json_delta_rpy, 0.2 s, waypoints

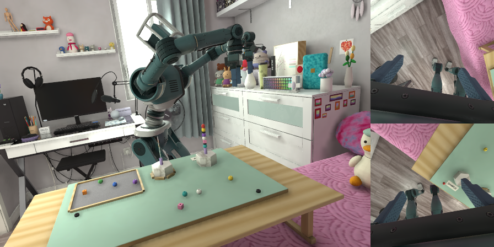R 500 -202 1112, 0 0 -100, 0 -100 0, 110. L 517 295 1134, 0 0 -100, 0 -100 0, 110. Base. Camera 649 -1224 1197, -37 90 -24, 93 35 -11

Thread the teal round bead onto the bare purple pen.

{"right": {"position": {"x": -9.9, "y": -29.9, "z": -20.2}, "rotation": {"roll": 0.0, "pitch": 0.1, "yaw": 0.2}, "grip": 0.91}, "left": {"position": {"x": 0.1, "y": -0.1, "z": 0.5}}, "base": {"forward": -0.1, "left": -0.1, "turn_left": 0.0}}
